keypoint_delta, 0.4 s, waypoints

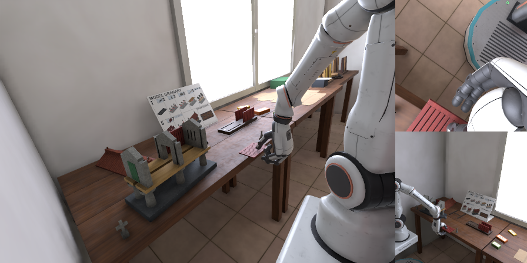R 242 445 758, -52 65 56, 44 76 -47, 30, tips 21 41 177, 33 92 178, 9 93 178, -14 57 94, -30 56 85. Base. Camera 1255, -5 38 92, 99 13 0

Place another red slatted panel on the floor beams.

R484495518501504499507508493t500500500i500501500m500500500r500500501l500500500 B500500500
